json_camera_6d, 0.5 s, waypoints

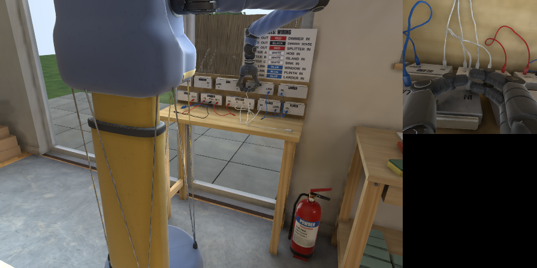R 298 -277 1714, 2 90 45, -93 -15 34, 1, tips 0 -14 159, 15 8 160, -15 11 161. Camera 1377, 1 -93 -37
{"arm": {"position": [0.298, -0.277, 1.714], "rotation": [-0.375, 0.419, -0.827, -0.927, -0.153, 0.344], "gripper": 0.001, "thumb": [0.000, -0.014, 0.159], "index": [0.015, 0.008, 0.160], "middle": [-0.015, 0.011, 0.161]}}

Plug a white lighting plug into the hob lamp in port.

{"arm": {"position": [0.303, -0.281, 1.726], "rotation": [-0.375, 0.421, -0.826, -0.927, -0.153, 0.343], "gripper": 0.000, "thumb": [0.000, 0.003, 0.148], "index": [0.015, -0.005, 0.152], "middle": [-0.015, -0.005, 0.152]}}
